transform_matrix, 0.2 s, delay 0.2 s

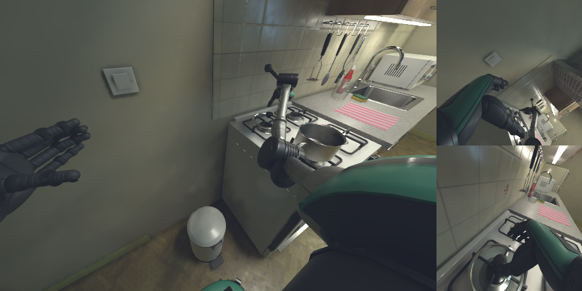R 580 -699 172, 44 -10 -89, 15 -97 19, 70, tips 15 5 125, 21 89 126, 4 89 125, -12 90 122, -28 92 108. L 369 50 320, -3 -99 11, -99 2 -11, 96, tips 15 12 123, 21 -106 124, 4 -106 125, -13 -107 122, -28 -104 102. Camera 106 -47 476, 64 -42 -64, -52 -85 4
right matrix: 0.884 0.152 0.443 0.580 0.219 -0.970 -0.105 -0.699 0.414 0.190 -0.890 0.172; gripper: 0.070; thumb: 0.015 0.005 0.125; index: 0.021 0.089 0.126; middle: 0.004 0.089 0.125; ring: -0.012 0.090 0.122; little: -0.028 0.092 0.108
left matrix: -0.106 -0.994 -0.028 0.369 0.115 0.016 -0.993 0.050 0.988 -0.109 0.113 0.320; gripper: 0.096; thumb: 0.015 0.012 0.123; index: 0.021 -0.106 0.124; middle: 0.004 -0.106 0.125; ring: -0.013 -0.107 0.122; little: -0.028 -0.104 0.102

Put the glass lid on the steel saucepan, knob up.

right matrix: 0.896 0.167 0.411 0.587 0.230 -0.967 -0.109 -0.702 0.380 0.192 -0.905 0.146; thumb: 0.015 0.004 0.125; little: -0.028 0.091 0.109
left matrix: -0.107 -0.994 -0.029 0.369 0.116 0.016 -0.993 0.051 0.988 -0.109 0.113 0.320
